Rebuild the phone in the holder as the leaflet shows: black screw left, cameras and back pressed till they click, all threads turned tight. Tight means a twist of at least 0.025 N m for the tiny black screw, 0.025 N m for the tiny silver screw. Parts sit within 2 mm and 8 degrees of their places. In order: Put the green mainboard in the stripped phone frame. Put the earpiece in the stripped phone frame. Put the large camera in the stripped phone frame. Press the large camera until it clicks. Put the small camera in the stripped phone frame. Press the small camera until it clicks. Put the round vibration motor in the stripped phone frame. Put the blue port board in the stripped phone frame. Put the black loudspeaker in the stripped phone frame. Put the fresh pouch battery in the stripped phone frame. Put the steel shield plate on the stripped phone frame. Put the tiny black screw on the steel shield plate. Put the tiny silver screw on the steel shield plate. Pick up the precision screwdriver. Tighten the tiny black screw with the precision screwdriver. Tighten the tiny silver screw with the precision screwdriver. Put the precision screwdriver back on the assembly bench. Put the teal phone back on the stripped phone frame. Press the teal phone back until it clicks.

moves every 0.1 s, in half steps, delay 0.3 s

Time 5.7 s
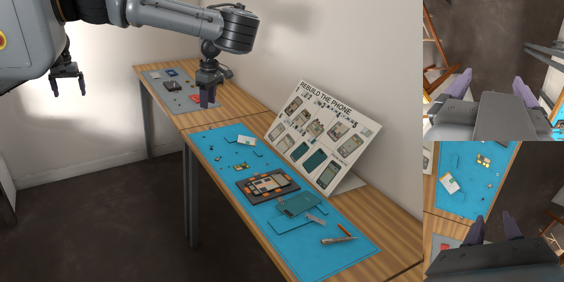C533 R502627504499600500456500410041e514543435 L357636541500600500598500518094e319602463

R583526464502432500500e490516479
R560520473500448498500e494512489
R536514485500468498500
R517506495500484500500
hold
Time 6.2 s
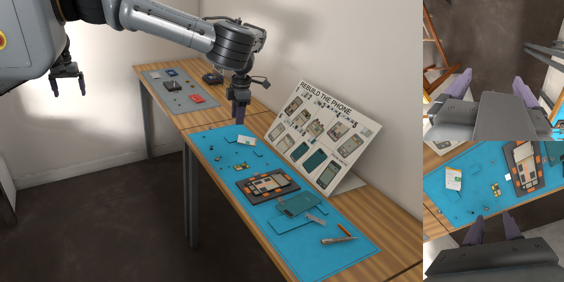C533 R528635491499600500527500404041e511548424 L357636541500600500598500518094e319602463

hold
hold
hold
hold
R500504500 L500504500
R500512500e498514498 L500512500e500510500
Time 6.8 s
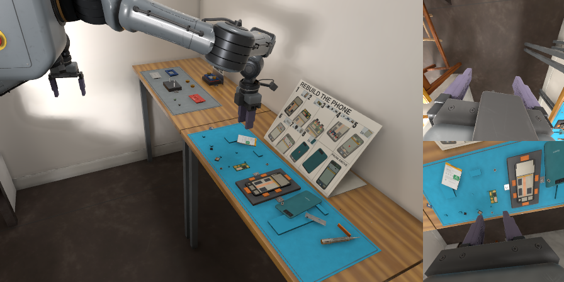C533 R533637489500600500542500409041e511548424 L357636541500600500598500518094e319602463

R500524500e498528498 L500524500e500524500
R500536500e500536498 L500534500e500536500
R500544500e500540500 L500544500e502542498
R500552500e500544500 L500552500e501544496
R500548502e500544500 L500548500e500542498
R500540500e500540498 L500540500e500540500
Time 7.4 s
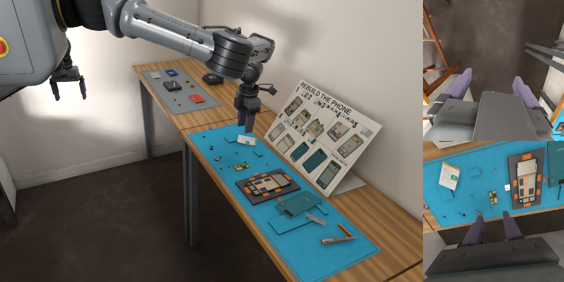C533 R533642489500600500542500409041e511553424 L357642541500600500598500518094e319607463

R500538500e500538498 L500538500e500540500
R500540500e500540498 L500540500e500540500
R500542500e500542498 L500542500e500540500
R500538500e500540498 L500538500e498540500
R500538500e500538498 L500538500e498540500
